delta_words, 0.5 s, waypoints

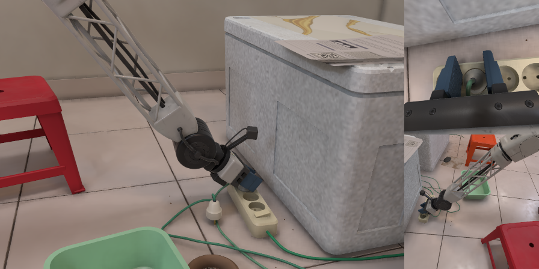R 131 488 864, 76 61 22, 28 0 -96, 33. Camera 548, 1 39 92, 100 -2 0

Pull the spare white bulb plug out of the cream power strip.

R down 1 tipaway 0 close 33
